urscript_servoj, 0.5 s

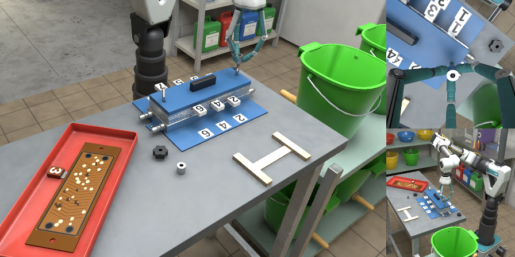R joints 130 38 -108 122 115 -80 -8, 488 -98 128, 0 0 -100, 8 100 0, 13, tips 0 -10 199, 14 8 199, -11 7 199. Torso joints 285. Base. Camera 987 -841 587, -51 58 -63, 72 69 7
servoj([2.2735, 0.6705, -1.8905, 2.1378, 2.0145, -1.4007, -0.1420])
rq_move(236)
set_thumb([0.000, -0.010, 0.199])
set_index([0.014, 0.008, 0.199])
set_middle([-0.011, 0.007, 0.199])
set_torso([0.285])
set_base([0.000, 0.000, 0.0000])

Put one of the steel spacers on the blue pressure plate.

servoj([2.2505, 0.6722, -1.9034, 2.1522, 1.9837, -1.3810, -0.1303])
rq_move(255)
set_thumb([0.000, -0.001, 0.195])
set_index([-0.002, -0.002, 0.192])
set_middle([0.004, 0.001, 0.193])
